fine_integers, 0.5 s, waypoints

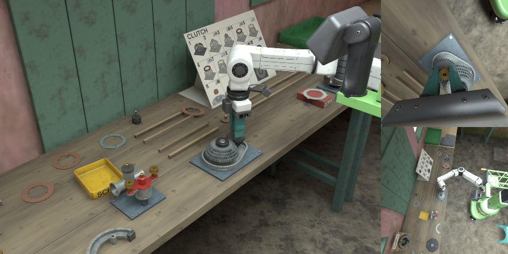R 852 17 905, 0 0 -100, -88 47 0, 25. Base. Camera 158 917 1625, 60 -60 -53, -71 -70 -2
85181,1745,90452,16180,-26922,-77,2533,0,0,0

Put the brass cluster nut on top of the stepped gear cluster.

85233,1733,90336,17722,-25924,-76,4033,1,1,2
